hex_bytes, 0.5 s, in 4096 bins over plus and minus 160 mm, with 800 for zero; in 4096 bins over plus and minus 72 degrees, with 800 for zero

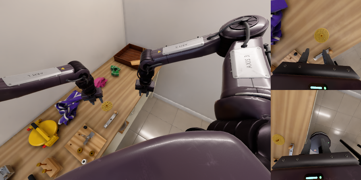R 57 546 366, 0 100 0, 98 0 -17, 34. L -256 574 323, 0 100 0, 96 0 26, 46. Base. Head -20 53. Camera 724, 0 80 59, 100 0 0

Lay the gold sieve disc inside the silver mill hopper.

802801801800800800B0885D84A8BB80080080094D800800800800800
